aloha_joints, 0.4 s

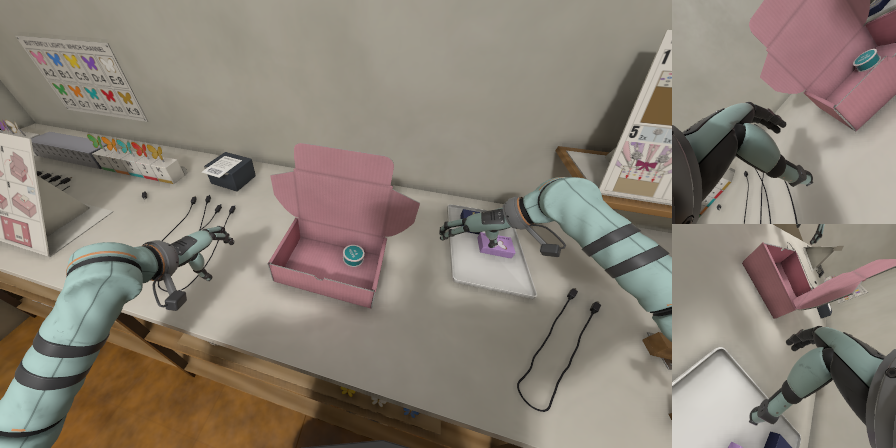R joints 33 64 -14 91 114 -81 -38, 528 -352 917, 25 -7 -97, 32 95 1, 81, tips 12 -15 101, 18 94 101, 3 95 103. L joints 20 36 -4 125 63 -84 33, 496 210 940, 29 -14 -95, -86 40 -33, 70, tips 12 2 105, 17 -81 105, 4 -80 105. Torso joints 240. Base. Camera 147 -7 1369, 71 -6 -70, -7 -100 1
[0.357, 0.631, -0.076, 2.187, 1.093, -1.463, 0.578, 0.87, 0.012, 0.002, 0.105, 0.017, -0.081, 0.105, 0.004, -0.080, 0.105, 0.571, 1.118, -0.253, 1.594, 1.990, -1.409, -0.664, 1.00, 0.012, -0.015, 0.101, 0.018, 0.094, 0.101, 0.003, 0.095, 0.103, 0.240, 0.000, 0.000, 0.000]

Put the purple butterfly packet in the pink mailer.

[0.357, 0.631, -0.077, 2.187, 1.093, -1.463, 0.578, 0.87, 0.012, 0.002, 0.105, 0.017, -0.081, 0.105, 0.004, -0.081, 0.105, 0.719, 1.068, -0.232, 1.058, 2.135, -1.595, -1.031, 1.00, 0.013, -0.016, 0.101, 0.018, 0.095, 0.101, 0.003, 0.096, 0.102, 0.240, 0.000, 0.000, 0.000]
